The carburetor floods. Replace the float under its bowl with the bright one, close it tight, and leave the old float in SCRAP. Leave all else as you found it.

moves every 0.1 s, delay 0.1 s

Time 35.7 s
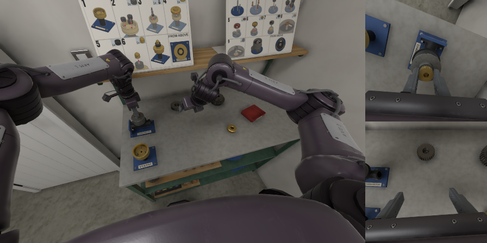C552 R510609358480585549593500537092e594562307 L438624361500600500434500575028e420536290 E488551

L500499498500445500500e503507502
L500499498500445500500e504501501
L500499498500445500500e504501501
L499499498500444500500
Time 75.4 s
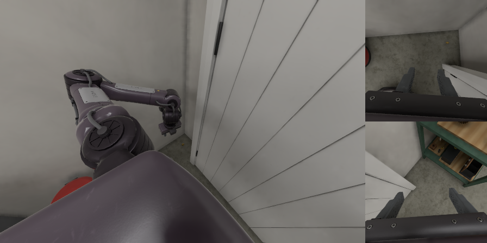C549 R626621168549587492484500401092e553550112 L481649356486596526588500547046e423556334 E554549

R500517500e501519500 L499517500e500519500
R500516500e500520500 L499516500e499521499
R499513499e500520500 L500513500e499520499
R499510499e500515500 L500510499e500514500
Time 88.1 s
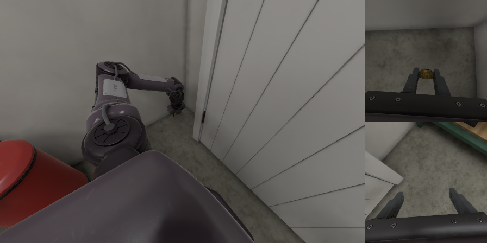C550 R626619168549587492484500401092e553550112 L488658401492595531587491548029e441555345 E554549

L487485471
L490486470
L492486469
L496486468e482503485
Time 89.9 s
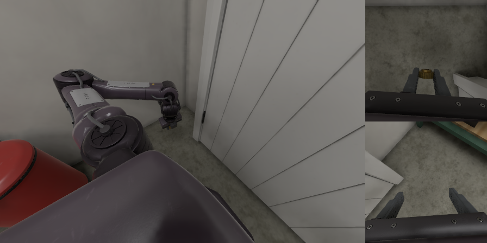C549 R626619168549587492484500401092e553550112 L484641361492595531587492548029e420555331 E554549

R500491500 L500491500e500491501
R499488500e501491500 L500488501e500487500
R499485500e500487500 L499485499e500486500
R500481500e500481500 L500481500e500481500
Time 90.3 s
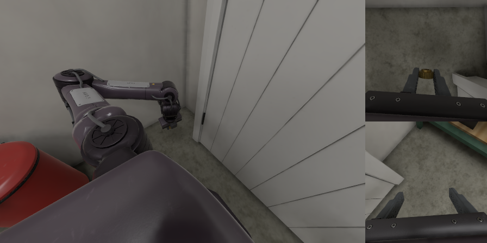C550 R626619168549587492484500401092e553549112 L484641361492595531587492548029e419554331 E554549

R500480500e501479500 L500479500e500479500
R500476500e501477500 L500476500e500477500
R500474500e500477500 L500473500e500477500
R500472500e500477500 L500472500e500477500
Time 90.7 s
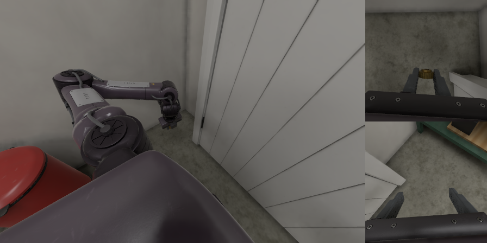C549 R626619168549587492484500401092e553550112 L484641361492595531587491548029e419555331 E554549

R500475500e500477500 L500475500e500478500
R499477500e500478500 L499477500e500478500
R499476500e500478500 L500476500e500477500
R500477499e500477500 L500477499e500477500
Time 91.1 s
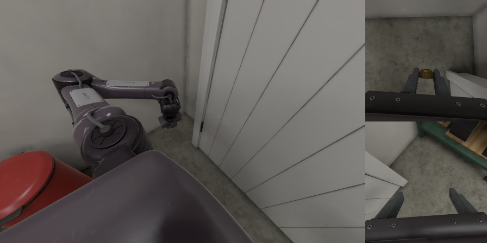C550 R626617168549587492484500401092e553550112 L484639361492595531587491548029e419555330 E554549

R500478499e500477500 L500478499e500477500
R500478500e501477500 L500477500e500477500
R500477500e501477500 L500477500e500477500
R500477500e500478500 L500477500e500477500
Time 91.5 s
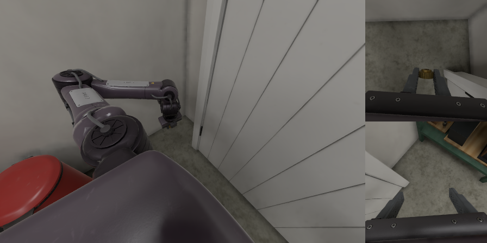C549 R626617168549587492484500401092e553550112 L484639361492595531587491548029e419555331 E554549

R499477500e500478500 L500477500e500477500
R499477500e500477500 L499476500e500478500
R500479499e500478500 L499478500e500478500
R500478499e500479500 L500478500e500479500
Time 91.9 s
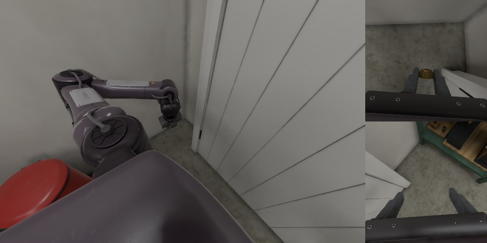C549 R626617168549587492484500401092e553550112 L484639361492595531587491548029e419555330 E554549

R500477500e501478500 L500477500e500478500
R499478500e501477500 L500478500e500477500
R499478500e500477500 L500478499e500477500
R500477500e500478500 L500477499e500478500
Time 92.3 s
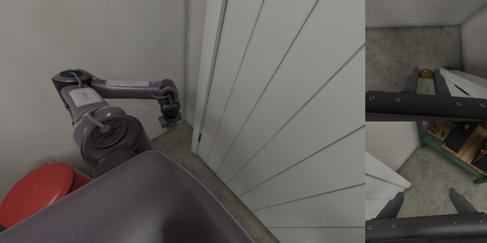C549 R626617168549587492484500401092e553550112 L484639361492595531587491548029e419555330 E554549

R500477500e501478500 L500477500e500478500
R500478499e501477500 L499477500e500477500
R500477499e500477500 L499476500e500477500
R500477500e500477500 L500476499e500477500
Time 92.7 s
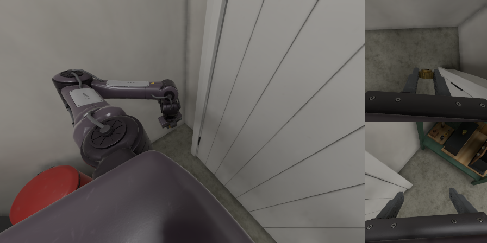C550 R626618168549587492484500401092e553549112 L484639361492595531587491548029e419554330 E554549

R499476500e501478500 L500476499e500477500
R499476500e500478500 L500477500e500477500
R500477500e500477500 L500477500e500477500
R500479499e500477500 L500478500e500477500
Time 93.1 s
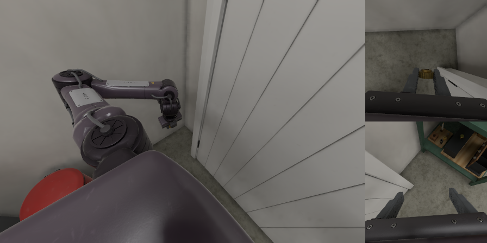C549 R626617168549587492484500401092e553550112 L484639361492595531587491548029e419555330 E554549

R500478499e500477500 L500478500e500478500
R499477500e500478500 L499477500e500478500
R499476500e501478500 L499476499e500477500
R500478499e501477500 L499477499e500477500
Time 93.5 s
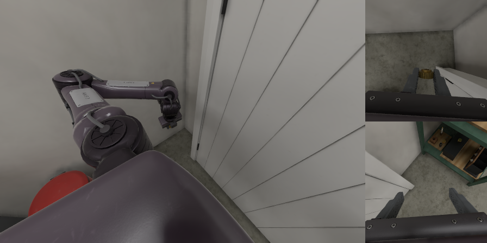C550 R626618168549587492484500401092e553550112 L484639361492595531587491548029e419555330 E554549

R500481499e501477500 L500480500e501477501
R499484500e500478500 L500483500e501478501
R499486500e500483500 L499487499e501483501
R500489499e500489500 L500490500e500489501
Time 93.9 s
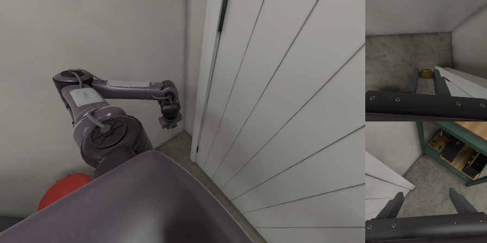C549 R626619168549587492484500401092e553550112 L484641361492595531587492548029e419555331 E554549

R500493499e500495500 L500493500e500496500
Le500496501
hold
hold
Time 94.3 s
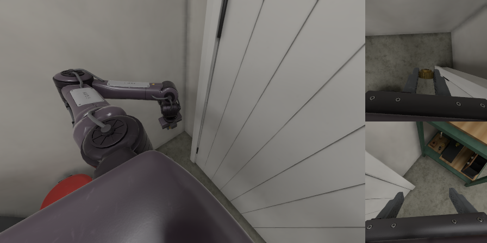C549 R626619168549587492484500401092e553550112 L484641361492595531587492548029e420554331 E554549

R499499500
hold
hold
R500498500 L500497499
R500495499e501496500 L500494499e499497500
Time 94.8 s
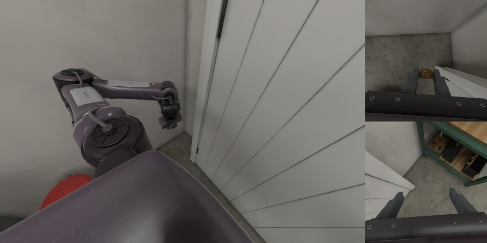C549 R626619168549587492484500401092e553550112 L484641361492595531587492548029e420554331 E554549

R500491499e500491500 L499491500e499492500
R499488499e500488500 L499488500e500488500
R499485500e501485500 L499485499e500485500
R499482500e501482500 L500482499e500483501
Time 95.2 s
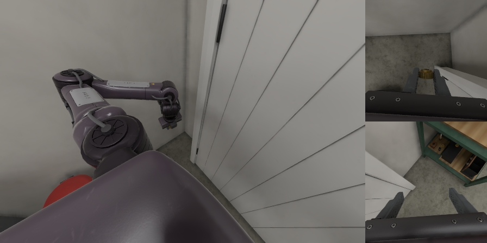C550 R626619168549587492484500401092e553551112 L484641361492595531587491548029e419555331 E554549

R500479500e501480500 L500479500e500480500
R500476499e500479500 L499476500e500478500
R500473499e500477500 L500473499e500477500
R499473499e501477500 L500472499e500477500
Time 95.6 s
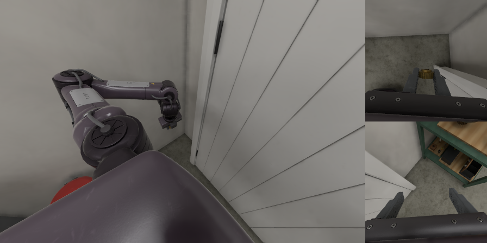C550 R626618168549587492484500401092e553551112 L484640361492595531587491548029e419556331 E554549

R499475500e501478500 L499474500e500477500
R500476500e501478500 L499476500e500477500
R499478500e501477500 L500478500e500478500
R499477499e501477500 L500477499e500478500
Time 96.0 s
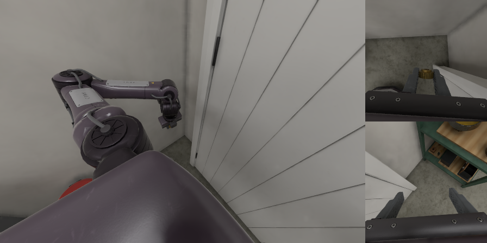C549 R626617168549587492484500401092e553551112 L484639361492595531587491548029e419556330 E554549

R499477499e500477500 L499477499e500477500
R500477499e500477500 L499477499e500477500
R500478500e501478500 L499477500e500477500
R500477500e501478500 L500477500e500477500
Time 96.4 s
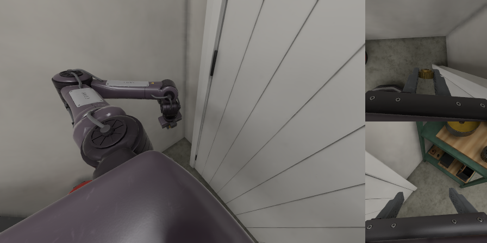C549 R626617168549587492484500401092e553551112 L484639361492595531587491548029e419556330 E554549

R499477500e501477500 L500477500e500477501
R499477499e500477500 L500476499e500478500
R499476499e500478500 L499476499e500478500
R499478499e501478500 L499478499e500477500
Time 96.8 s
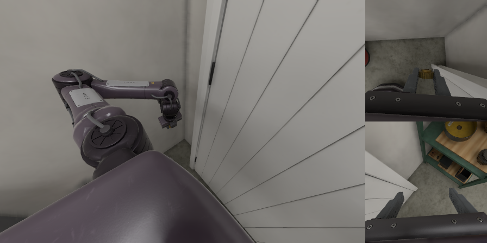C550 R626617168549587492484500401092e553551112 L484639361492595531587491548029e419556330 E554549

R499478500e501477500 L499478500e501477501
R500477500e501478500 L500477500e500478500
R500478500e501478500 L500478500e500478500
R499479499e500478500 L499478499e500477500
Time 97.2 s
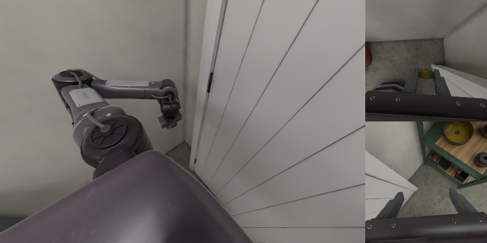C550 R626617168549587492484500401092e553551112 L484639361492595531587491548029e419556330 E554549

R499478499e500477500 L499477499e500477500
R500475499e501477500 L499475499e500478500
R500476499e501478500 L500476500e500478500
R499478500e501478500 L500477500e501477501
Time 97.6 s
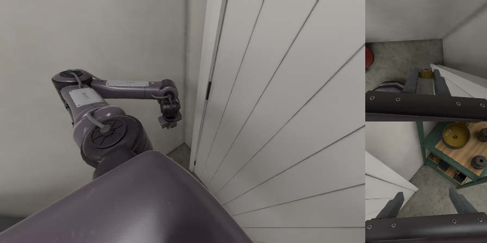C549 R626617168549587492484500401092e553551112 L484639361492595531587491548029e419556330 E554549

R499477500e501477500 L499477499e501477501
R499479499e501479500 L499479499e500479500
R499480499e500480500 L499479499e500480500
R499479499e500479500 L500478500e500479500
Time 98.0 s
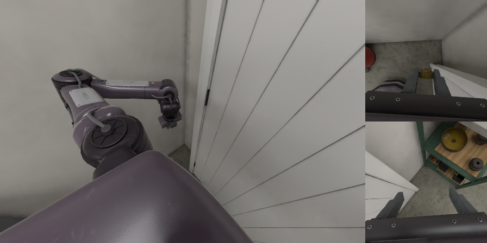C550 R626617168549587492484500401092e553551112 L484639361492595531587492548029e419556330 E554549

R500477499e501478500 L500477500e501478501
R500477499e501477500 L499478500e501477501
R499479500e501479500 L499479499e500479500
R499479500e501479500 L500478499e500479500
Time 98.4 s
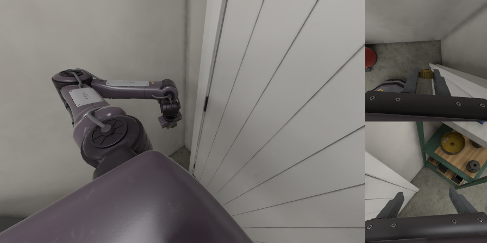C549 R626617168549587492484500401092e553551112 L484639361492595531587492548029e419556330 E554549

R499479499e501478500 L500478499e501477501
R499481499e500478500 L499482499e501478501
R499485499e501480500 L499485500e501480501
R500488499e501485500 L499487500e501485501
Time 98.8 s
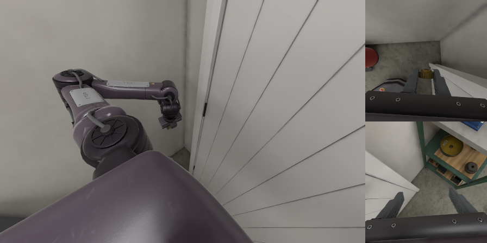C549 R626619168549587492484500401092e553550112 L484641361492595531587491548029e419555331 E554549

R500491499e501491500 L499491499e500491500
R499494500e501496500 L500494499e500496501
hold
R499499499 L499499499
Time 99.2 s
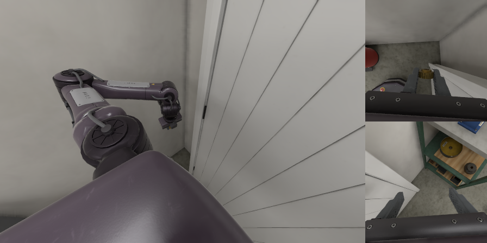C549 R626619168549587492484500401092e553550112 L484641361492595531587491548029e419555331 E554549

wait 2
E499500
E488500
E463501
E431502
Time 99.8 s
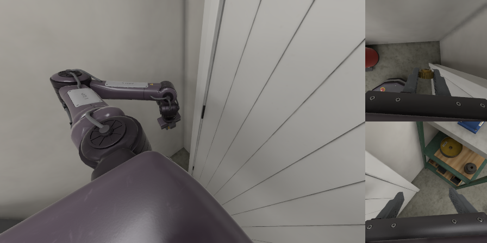C550 R629619174550587494489500401092e559550115 L477641360491595530585491552029e414555326 E552549

E399504
E373505
E358505
E355505
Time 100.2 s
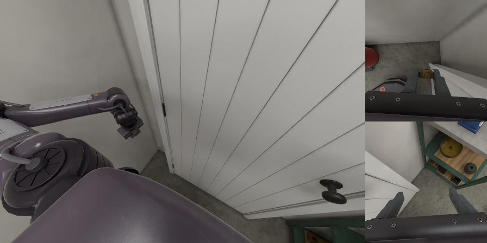C550 R640619231548587515530500405092e600550148 L426641339479595524556491582029e382554283 E528550

E364504
E385504
E415503
E451502
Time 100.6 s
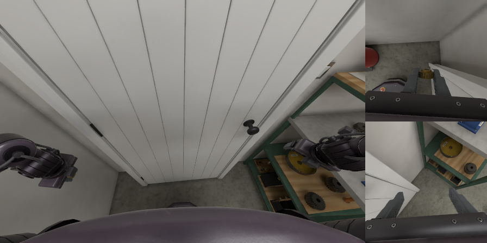C552 R617618306532587538577500436092e628549215 L378640281470595509503491600029e372554210 E495551

hold
hold
hold
hold
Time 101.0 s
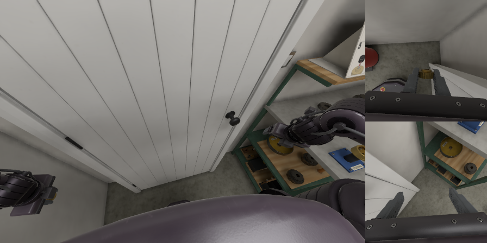C552 R607618320527587542584500445092e629549230 L373640266469595505491491599029e375554195 E488551

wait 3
B499497500
B497491500
B495485500
B493480500
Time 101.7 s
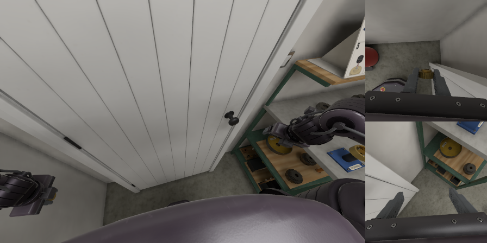C552 R607618319528587542584500446092e629549230 L374641266469595505491492599029e375554195 E488551

B491475500
B490469500
B488464500
B486460500
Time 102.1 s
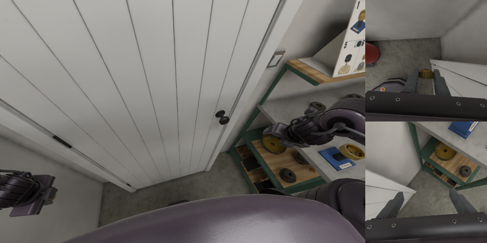C552 R607618319527587542584500445092e627549230 L373640266469595505491491599029e373554195 E488551

B485456500
B484451500
B482447500
B481444500
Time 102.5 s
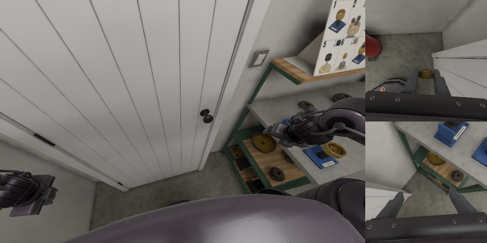C552 R607618319527587542584500445092e626549230 L373640266469595505491491599029e373554196 E488551

B480441500
B479439501
B478436501
B478434500
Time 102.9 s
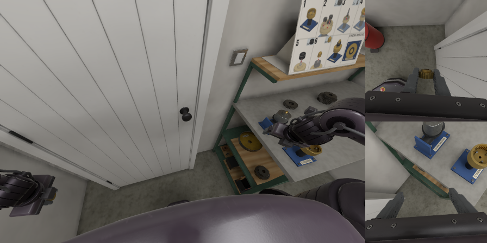C552 R607618319527587542584500445092e625549230 L373640266469595505491491599029e371554196 E488551

B477433500
B477432500
B477432500
B477432500
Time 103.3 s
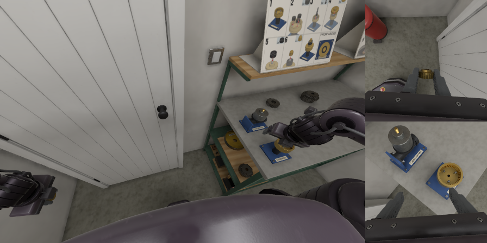C552 R607618320527587542584500446092e625549230 L373640266469595505491491599029e371554196 E488551

B477432500
B477433500
B478435500
B479437500
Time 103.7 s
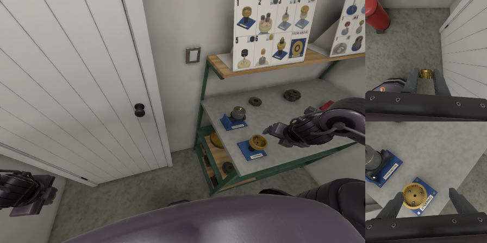C552 R607618320527587542584500446092e625549230 L373640266469595505491491599029e371554196 E488551

B480439500
B480442501
B481445501
B482448500
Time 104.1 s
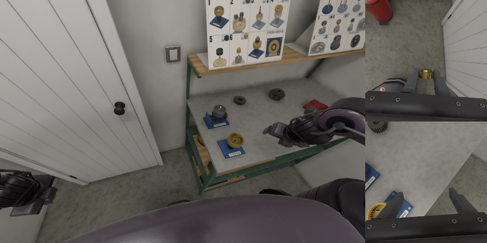C552 R607618320527587542584500446092e628549230 L373640266469595505491492599029e374554195 E488551

B484452500
B485457500
B487461500
B488466500
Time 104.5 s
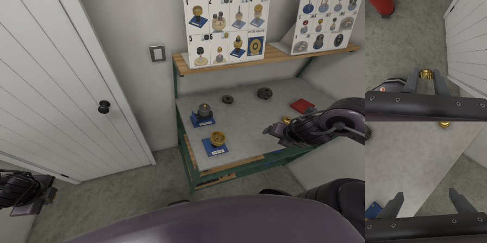C552 R607618320527587542584500446092e626549231 L373640266468595505491491599029e372554196 E488551

B490471500
B492476500
B494482500
B496487500
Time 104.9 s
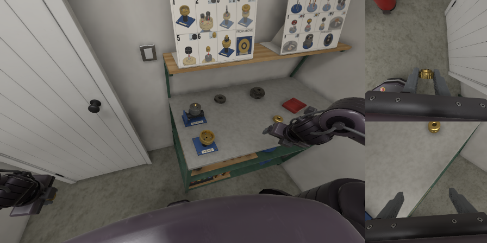C552 R607618320527587542584500446092e628549230 L373640266468595505491491599029e374554195 E488551

B498493500
B499496500
B500493500
B501484500
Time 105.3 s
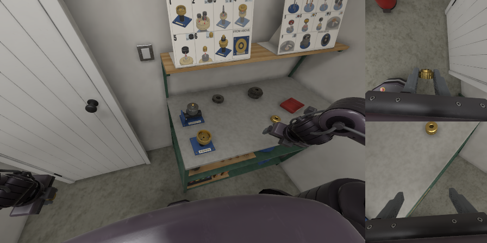C552 R607618320527587542584500446092e629549230 L373640266469595505491492599029e375554195 E488551

B501474501
B501464501
B502456500
B502449500
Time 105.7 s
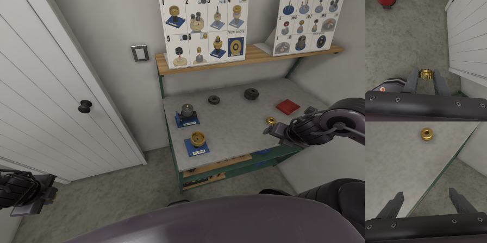C552 R608618320528587542584500445092e628549229 L374640266469595505491491599029e374554195 E488551

B502445500
B503441501
B503439501
B503438501
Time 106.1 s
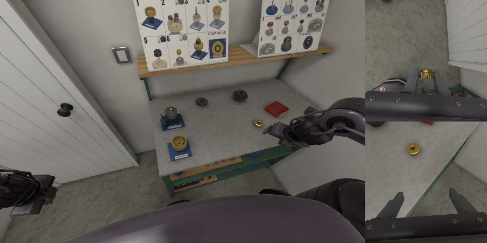C552 R607618320527587542584500445092e626549229 L373640266469595505491491599029e372554195 E488551

B502439500
R501500499 B502441500
B502445500
B503450501
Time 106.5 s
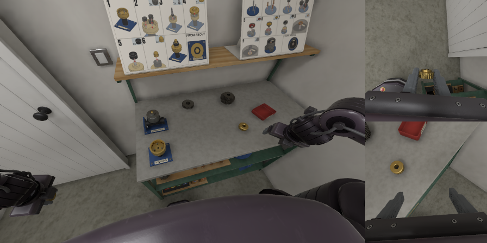C552 R607618320527587542584500446092e625549229 L373640266469595505491491599029e371554194 E488551

B502456501
B502464500
B501473500
B501482500
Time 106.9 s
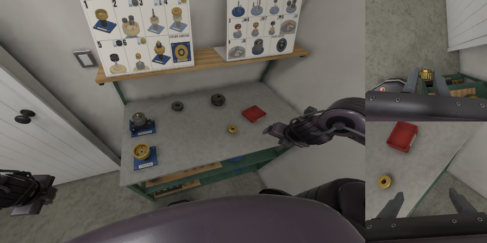C552 R606619319527587542584500446092e626549229 L373640266468595505491492599029e372554194 E488551

B500491500
hold
hold
hold
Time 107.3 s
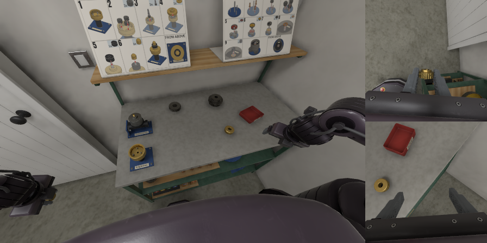C552 R607618320527587542584500446092e628549230 L373640266469595505491491599029e375554195 E488551

hold
hold
hold
hold
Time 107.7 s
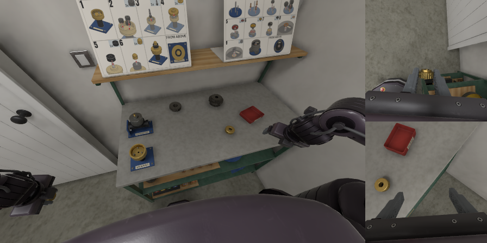C552 R607618320527587542584500446092e629549230 L373640266469595505491492599029e375554195 E488551

hold
L511501500500500499500
L523503501501499498500
L532505502501499498500
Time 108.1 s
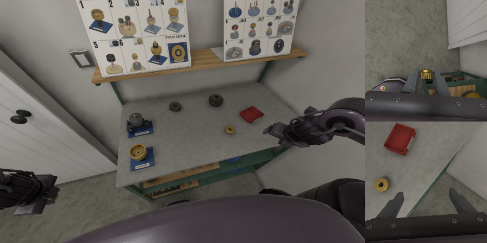C552 R607618320527587542584500445092e629549230 L377640267470595505491491599029e375554196 E488551

L538506503501499497500
L540506503501499496500
L540506503501499496500
L540505503501499496500
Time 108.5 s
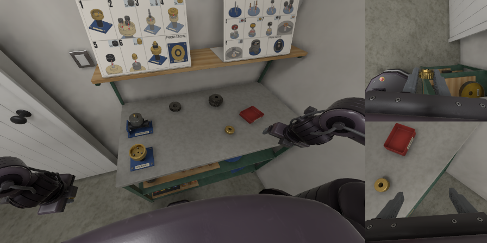C552 R607618320527587542584500445092e629549230 L393643268474596506488490599029e372553205 E488551

L540505502501498496500
L539506503501498497500
L539506504501499497500e499502546
L540505504501499496500e503501547
